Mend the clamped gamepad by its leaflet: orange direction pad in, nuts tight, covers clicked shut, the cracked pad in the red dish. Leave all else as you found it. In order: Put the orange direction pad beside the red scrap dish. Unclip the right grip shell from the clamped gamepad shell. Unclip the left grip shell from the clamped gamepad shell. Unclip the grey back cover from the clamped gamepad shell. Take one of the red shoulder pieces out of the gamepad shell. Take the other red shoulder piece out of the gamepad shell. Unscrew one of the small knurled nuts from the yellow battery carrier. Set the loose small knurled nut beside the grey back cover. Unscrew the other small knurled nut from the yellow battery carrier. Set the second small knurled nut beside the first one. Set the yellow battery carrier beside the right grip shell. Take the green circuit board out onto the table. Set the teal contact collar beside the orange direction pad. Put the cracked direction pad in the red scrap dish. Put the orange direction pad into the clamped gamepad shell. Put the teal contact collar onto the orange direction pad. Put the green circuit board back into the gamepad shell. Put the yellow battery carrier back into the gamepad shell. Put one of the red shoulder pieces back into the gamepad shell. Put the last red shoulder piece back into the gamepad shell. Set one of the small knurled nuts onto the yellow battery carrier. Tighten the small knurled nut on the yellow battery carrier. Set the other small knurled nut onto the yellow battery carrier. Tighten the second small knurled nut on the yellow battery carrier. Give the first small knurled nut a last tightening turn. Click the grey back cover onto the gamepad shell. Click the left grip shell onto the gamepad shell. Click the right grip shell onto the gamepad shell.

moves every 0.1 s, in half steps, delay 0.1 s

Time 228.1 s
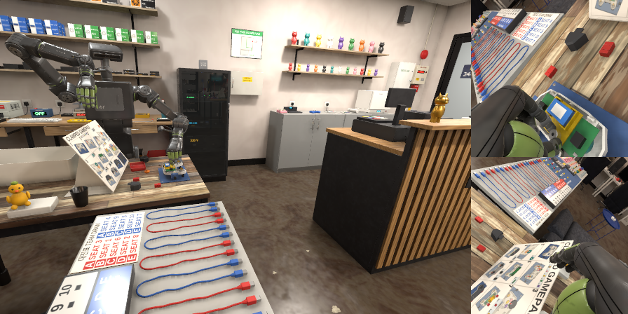C519 R322537531499600500542500409096t515488623i521606624m504606625r487607622l472604602e237471547 L418612537500600501497499600000t515464623i516441625m507456570r490460563l479461556e407573634

L496494501499408498500m500500497r500500497l500500498
L497492499499430498500
L497492499499468498500t504473488m500500497r500499497l500499498
L498494501500492500500
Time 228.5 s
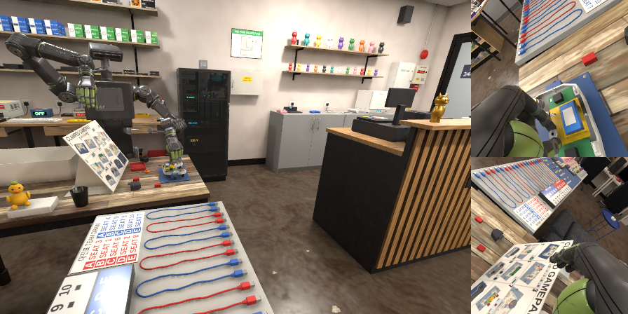C519 R322537531499600500542500409096t515488623i521606624m504606625r487607622l472604602e237471547 L418611537500600501442499581000t515463623i516441625m507456567r490460559l479461554e403579631

Lm500500497r500499498l500499498
hold
hold
Lt503475489i504525488m500499499r500499499l500499499
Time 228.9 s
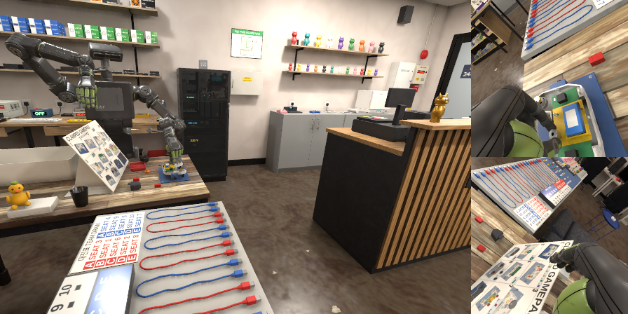C519 R322537531499600500542500409096t515488623i521606624m504606625r487607622l472604602e237471547 L418611537499600501439499579000t515464623i516441625m507456564r490459557l478459552e402579631

L498494501t503479492i503521491
L498490501t503482494i503518493r499499499
L498486501t503485495i503516494r499498499
L498484501t502485495i502515495
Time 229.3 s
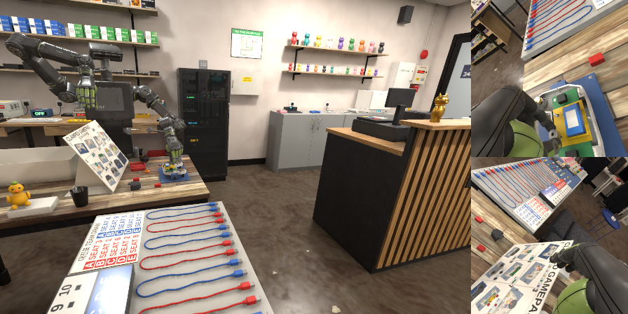C519 R322537531499600500542500409096t515488623i521606624m504606625r487607622l472604602e237471547 L418610537499600502439498579001t515464624i516441625m507455563r490458556l478458551e402579630

L498484501t502487495i501514495
Li501513495
L499494503t502488496
Lt502489496i502512495
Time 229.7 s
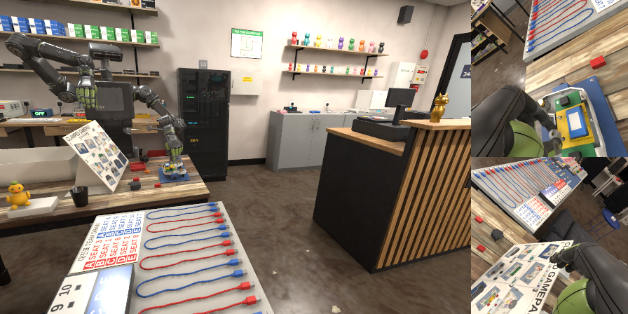C519 R322537531499600500542500409096t515488623i521606624m504606625r487607622l472604602e237471547 L418608537500600502439499579001t516464624i516441625m507455563r490457556l478458551e403578630

Li502512496
Lt501489496
hold
L494490502t500489497
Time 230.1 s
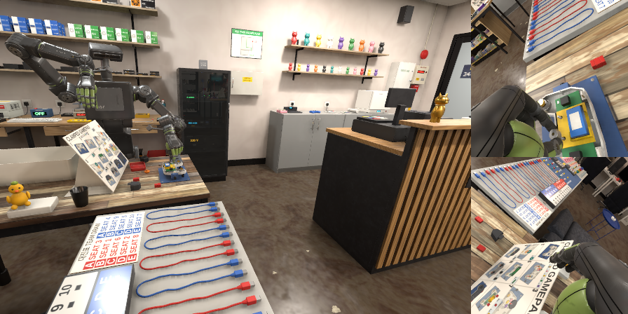C519 R322537531499600500542500409096t515488623i521606624m504606625r487607622l472604602e237471547 L418608537500600502439498579002t516464624i516441625m507455563r490457556l478458551e403578630

L489478504
L478474510e507492502
L465482516
L451496523
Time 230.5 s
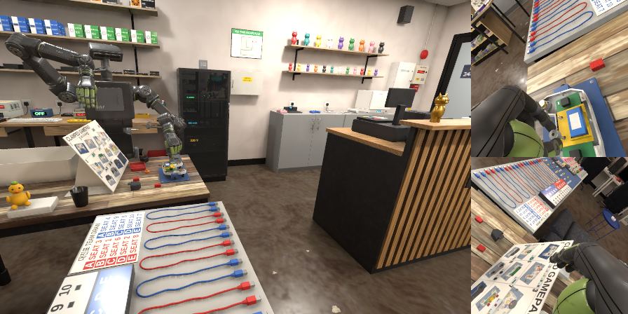C519 R322537531499600500542501409096t515488623i521606624m504606625r487607622l472604602e237471547 L416605538500600501439499579002t516465624i516441625m507455563r490457556l478458551e404577630

L436510528
L427520533
L423526535
L427530533
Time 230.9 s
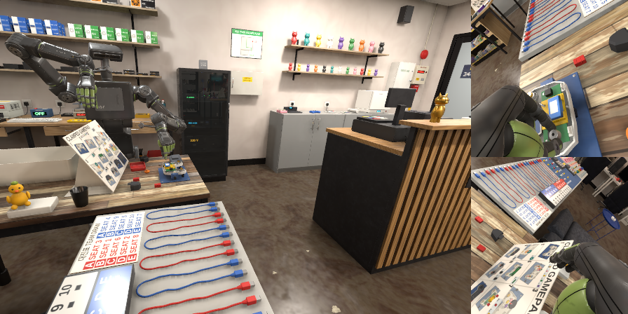C519 R322537531499600500542500409096t515488623i521606624m504606625r487607622l472604602e237471547 L404606544500600502439499579002t516465624i516441625m507455563r490457556l478458551e402581634

L434532531
L447534524
L460538518500502500500
L470540512
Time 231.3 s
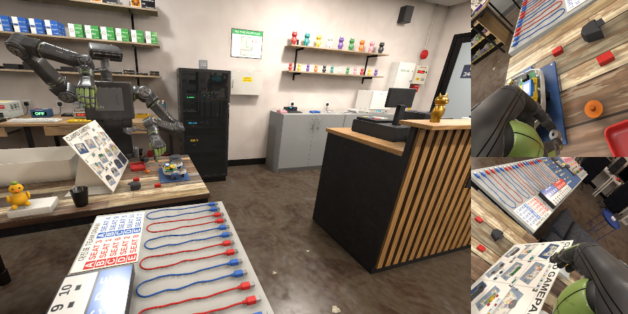C519 R322537531499600500542500409096t515488623i521606624m504606625r487607622l472604602e237471547 L390614550500600502439499579002t516465624i516441625m507455563r490457556l478458551e397586639

L482540508
L491530505
hold
L496502501
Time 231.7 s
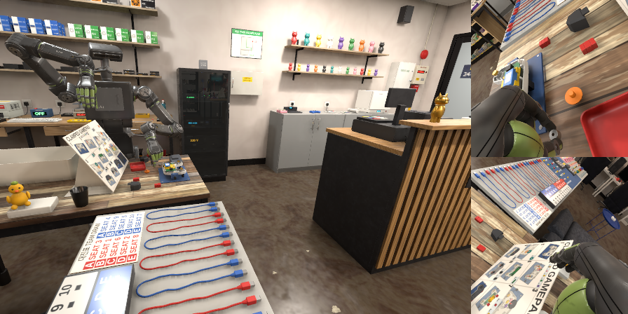C519 R322537531499600500542500409096t515488623i521606624m504606625r487607622l472604602e237471547 L386622552500600502440499580002t516465624i516441625m507455563r490457556l478458551e394589642

L498498501
hold
L498498501
L498504501500498500500
L498508501
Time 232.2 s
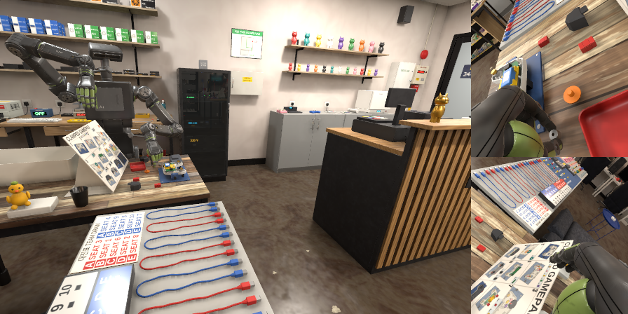C519 R322537531499600500542500409096t515488623i521606624m504606625r487607622l472604602e237471547 L386623552500600502440499580002t516465624i516441625m507455563r490457556l478458551e394589642

L498508501
L498504501
L498502501
Lt500494498i501506498
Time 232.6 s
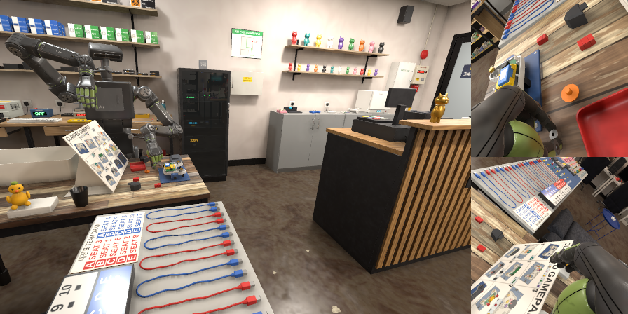C519 R322537531499600500542500409096t515488623i521606624m504606625r487607622l472604602e237471547 L385625552500600502439499579002t516465624i516441625m507455563r490457556l478458551e393590642

Lt500499500i500499500
L501502502503500501500t500502500i500498500
Lt500504500i499496500
Lt500509500i499492500m500500502r500501502l500501501
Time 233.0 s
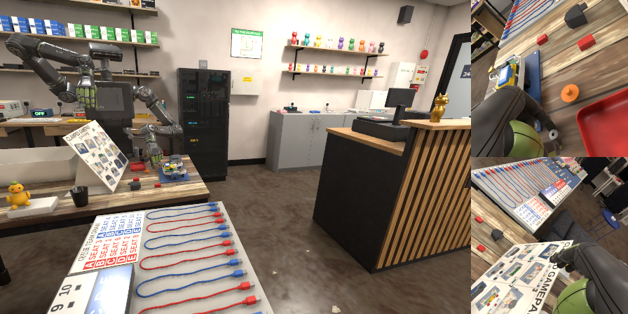C519 R322537531499600500542500409096t515488623i521606624m504606625r487607622l472604602e237471547 L385625552500600502439498579003t515466624i516440625m507455563r490457556l478458551e393590642

Lt500509500i499490501m500503504r501504504l501503503
L499500503t499509500i499490501m500501507r500501505l500501504
Lt499507500i499491501m500500504r500501503l501501503
L498496501t500501500i499492501m499500506r500499505l500499504
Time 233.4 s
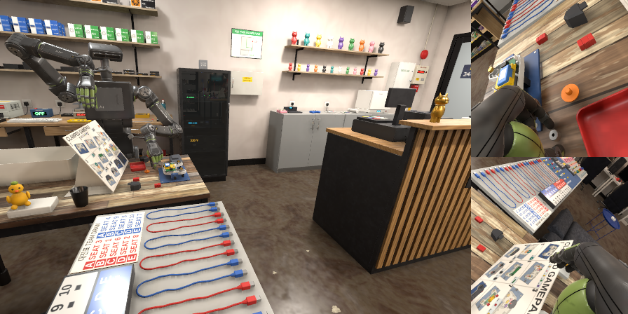C519 R322537531499600500542500409096t515488623i521606624m504606625r487607622l472604602e237471547 L386625552499600503439498579014t515475624i515434625m507457567r490460559l478461554e393590642

L498488501t500498500m499500505l501501504
L498480501i500498500l501501504
L499474503i500504500r500500502
L499478503i500506500m500499501l500500501
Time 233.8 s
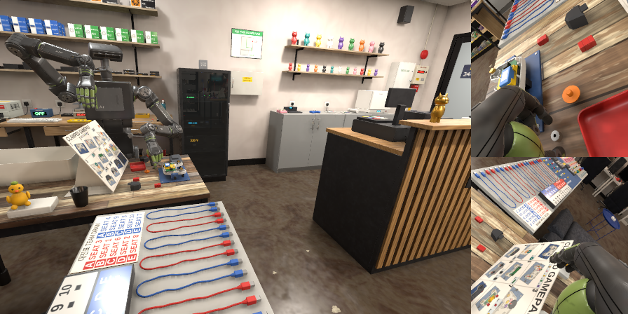C519 R322537531499600500542501409096t515488623i521606624m504606625r487607622l472604602e237471547 L385623552499600503439497579019t515475624i515426626m506457573r490459564l479461558e394589641

L500486500r500501501
Lr500501501
Lm500500501
hold
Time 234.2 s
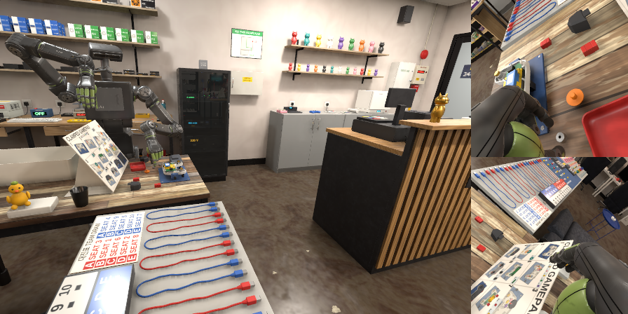C519 R322537531499600500542500409096t515488623i521606624m504606625r487607622l472604602e237471547 L386620552499600503439497579016t515475624i515431626m506457574r490460566l479461559e394589641

hold
hold
L498500501
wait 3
L502484499e509492497
